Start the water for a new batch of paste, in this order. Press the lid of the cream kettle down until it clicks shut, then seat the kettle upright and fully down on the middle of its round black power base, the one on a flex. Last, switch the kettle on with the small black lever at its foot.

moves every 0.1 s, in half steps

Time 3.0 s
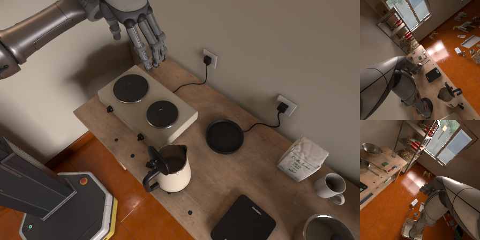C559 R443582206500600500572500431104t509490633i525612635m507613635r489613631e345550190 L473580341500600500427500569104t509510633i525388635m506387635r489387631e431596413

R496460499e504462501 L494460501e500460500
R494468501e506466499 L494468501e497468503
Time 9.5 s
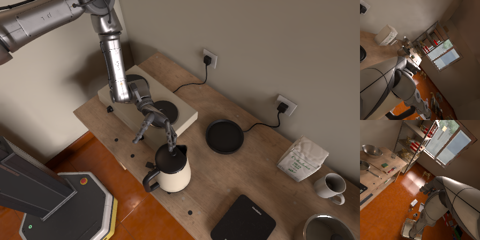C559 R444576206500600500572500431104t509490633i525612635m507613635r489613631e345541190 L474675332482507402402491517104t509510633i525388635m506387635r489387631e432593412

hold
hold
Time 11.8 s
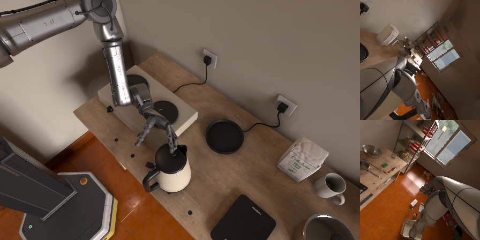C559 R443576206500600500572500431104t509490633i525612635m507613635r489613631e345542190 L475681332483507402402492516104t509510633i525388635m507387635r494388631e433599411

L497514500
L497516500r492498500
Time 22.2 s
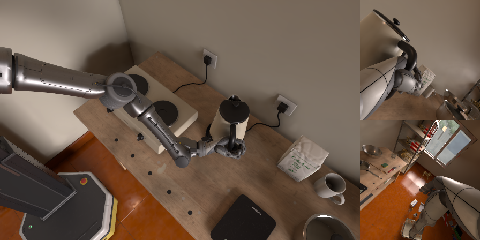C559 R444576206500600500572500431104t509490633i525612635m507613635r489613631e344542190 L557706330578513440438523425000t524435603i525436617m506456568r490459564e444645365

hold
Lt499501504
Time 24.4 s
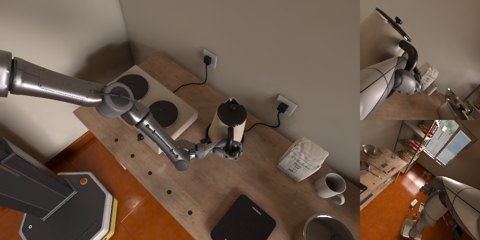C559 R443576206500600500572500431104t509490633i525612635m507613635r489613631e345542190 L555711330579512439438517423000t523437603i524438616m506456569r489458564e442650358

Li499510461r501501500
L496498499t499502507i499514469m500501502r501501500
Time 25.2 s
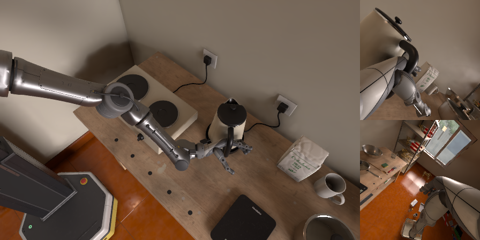C559 R443576206500600500572500431104t509490633i525612635m507613635r489613631e345542190 L555712330578513439438518424103t509510632i528387635m506393636r488399633e442650358

Lt499506499r502483498
L497494497t500501500i497497498
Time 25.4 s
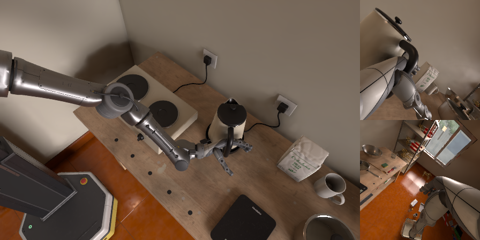C559 R443576206500600500572500431104t509490633i525612635m507613635r489613631e345542190 L555712330578513439438518424104t508513631i526384633m506389635r489393632e442650358

Li499501501r500494499
Li500503502
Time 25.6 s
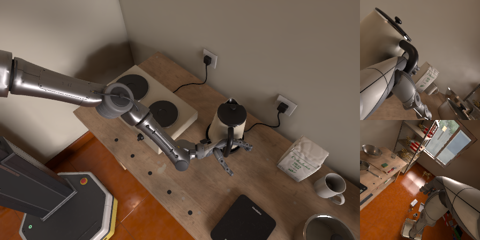C559 R443576206500600500572500431104t509490633i525612635m507613635r489613631e345542190 L555712330579513439438518424104t508512632i525383633m506388635r489387631e442650358

Lt500499501i501504502
Li500504501
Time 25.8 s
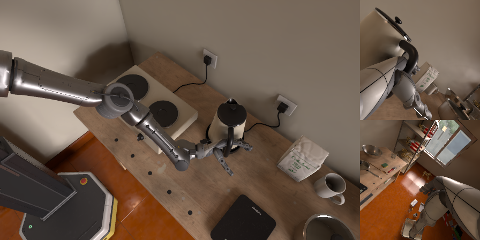C559 R443576206500600500572500431104t509490633i525612635m507613635r489613631e345542190 L555712330579513439438518424104t508513632i525386634m506388635r489387631e442650358

Li500503501
Lt500497501i500503501m500502500r500501500
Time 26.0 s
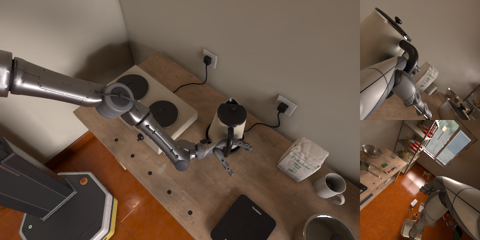C559 R443576206500600500572500431104t509490633i525612635m507613635r489613631e345542190 L555712330579513439438518424104t509512633i525388635m506388635r489387631e442650358

L494494501499494502500t501493501m500505500r500504500
L493494502493486502500t502490501i500502501m500508501r500508500
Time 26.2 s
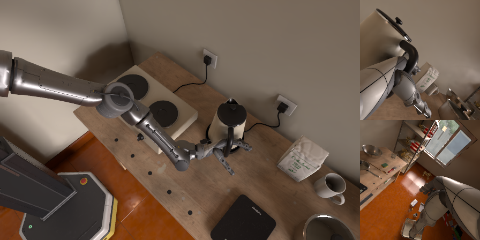C559 R443576206500600500572500431104t509490633i525612635m507613635r489613631e345542190 L555712331580512441440517422100t509507634i525389635m506391635r489390631e442650359

L491494505488476506500t502489500m500510500r500510500e507496488
L489494507485470506500t502489500m500511500r500510500
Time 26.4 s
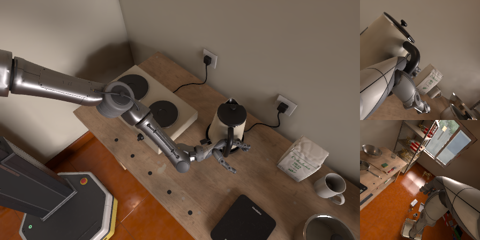C559 R443576206500600500572500431104t509490633i525612635m507613635r489613631e345542190 L555712332585511448447511416089t510499634i525389635m506398635r489397631e442650359

L488492508487466507500t502489500i500499500m500511500r500510500
L484494507491464508500t502489500m500511500r500511500
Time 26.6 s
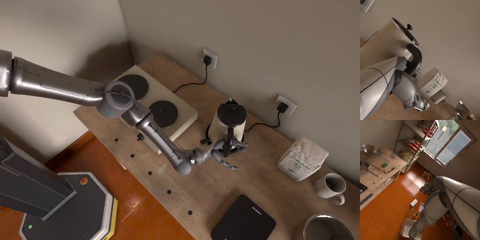C559 R443576206500600500572500431104t509490633i525612635m507613635r489613631e345542190 L554711333590511459458506409079t512492634i525389635m506405635r489403631e443649358

L480492509494462508500t501494500m500505500r500505500
L476492511497462507500t501496500m500505500r500505500e493514484
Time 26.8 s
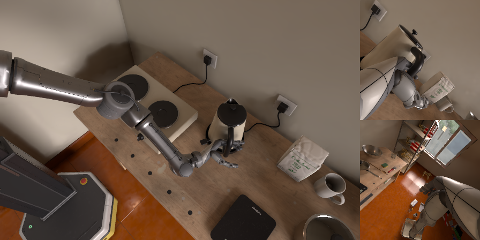C559 R443576206500600500572500431104t509490633i525612635m507613635r489613631e345542190 L552711334595513471470503405073t512488634i525389635m506409635r489407631e443649358

L461490517497464510500t500495500i500502501m501500500r500496500e481522511
L442486528499468514500t501479498i499512503m500506500r500496500e470524540
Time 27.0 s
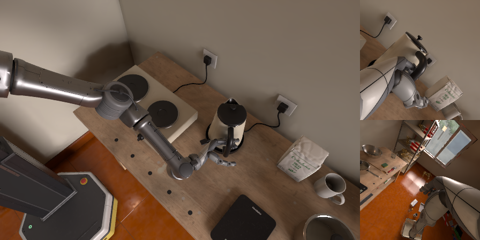C559 R444576206500600500572500431104t509490633i525612635m507613635r489613631e345542190 L548710337597518483483501401068t513485634i525391636m506410635r489406631e441651359

L429480530499482514500t503464492i499522504m500510498r500497500e460520568
L423478528498498512500t499505500i500496499m500501500r500503500e451518586
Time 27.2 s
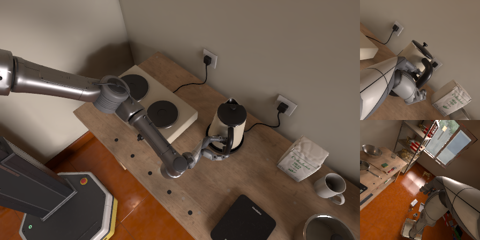C559 R444576206500600500572500431104t509490633i525612635m507613635r489613631e345542190 L543709339597522488488500401044t516468632i524401638m506415635r489404631e437653367

L432484525499506517500i501492497r500505500e449514582
L451494520502508527500i501493496r500505500e457510563
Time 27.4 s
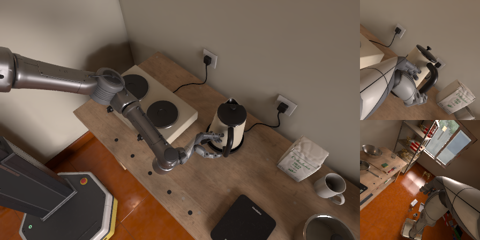C559 R443576206500600500572500431104t509490633i525612635m507613635r489613631e345542190 L534708342594531486485498401062t513482634i525395637m506413635r489408631e431654377

L469500516504506534500i500505498r500504500e466508542
L479506514504504537500e473512524
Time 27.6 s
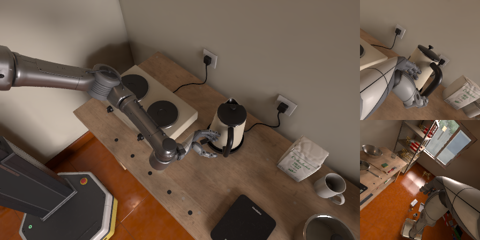C559 R443576206500600500572500431104t509490633i525612635m507613635r489613631e345542190 L531709344589543485484498401064t513486634i525399636m506412635r489410631e427655382

L483508512504504537500i500505499e467526506
L483510512504504537500i500507500e448552484
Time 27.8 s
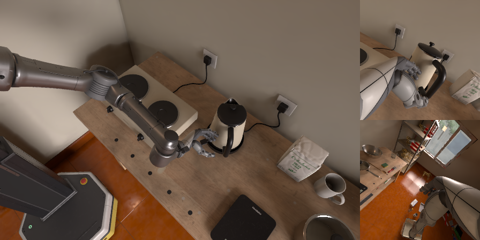C559 R444576206500600500572500431104t509490633i525612635m507613635r489613631e345542190 L530711345582555484483497401063t513486634i525402635m506412635r489411631e424657384

L483508515503502538500e437570460
L482508516504502537500i500506500e444572439
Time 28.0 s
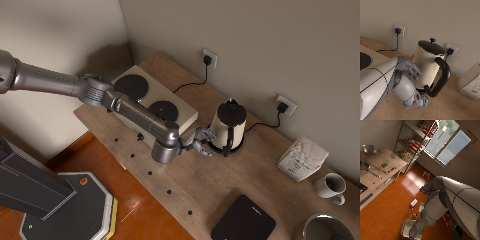C559 R443576206500600500572500431104t509490633i525612635m507613635r489613631e345542190 L528712346573567484483495402060t513486634i525406635m506412635r489411631e417664381

L483512517504502537500i500506500e460558429
L486516514504502537500t501487499i500507500m500503500e481540428
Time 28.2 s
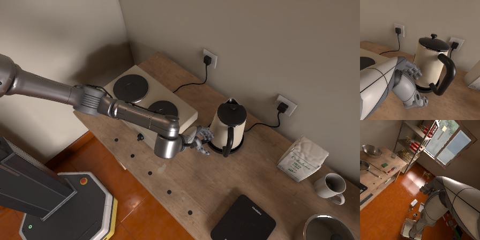C559 R443576206500600500572500431104t509490633i525612635m507613635r489613631e345542190 L526714348563576484483494402058t513486634i525410635m506412635r489411631e412671374

L490526512504502534500t500501500i500502500m500499500e499522438
L497538513503502528500m500499500e513508452
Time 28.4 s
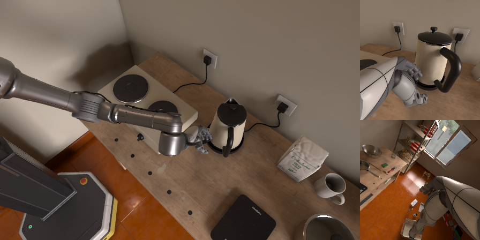C559 R443576206500600500572500431104t509490633i525612635m507613635r489613631e345542190 L525718350553583485483493402053t513482634i525412635m506413635r489411631e411673368

L501542511503500518500i500499500e514504460
L504538508e507506459
